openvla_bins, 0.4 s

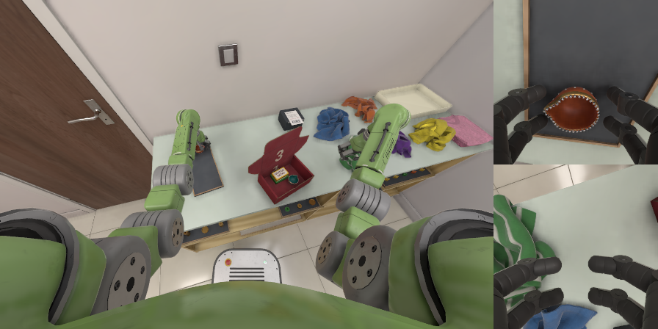R 466 -36 754, 0 45 89, -100 0 0, 24, tips 18 -21 131, 18 20 130, -18 20 130, -18 -21 131. L -267 -89 921, -9 40 91, -86 44 -28, 65, tips 19 40 146, 18 -40 147, -18 -40 146, -18 40 146. Base. Head 0 57. Camera 761, 0 -54 -84

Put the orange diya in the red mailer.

128 128 128 128 128 128 50 128 128 128 128 128 128 128 128 128 128 128 128 128 128 128 128 128 128 104 128 122 128 128 134 128 128 134 128 128 122 128 128 128 128 128 128
